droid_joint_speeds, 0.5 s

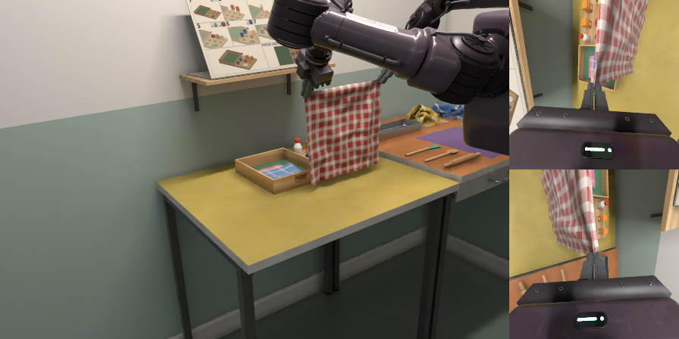R joints 120 44 -102 110 -69 -6 64, 574 -126 312, 57 14 -81, 82 0 58, 2. L joints 123 53 -107 112 -67 -4 57, 573 183 311, 57 -14 -81, -82 0 -57, 2. Torso joints 703. Base. Camera -387 918 539, 81 -46 -35, -51 -86 -6

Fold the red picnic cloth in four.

[0.00, 0.00, 0.00, 0.00, 0.00, 0.00, 0.00, 0.95, 0.00, 0.00, 0.00, 0.00, 0.00, 0.00, 0.00, 0.95, 0.000, 0.000, 0.000, 0.000]
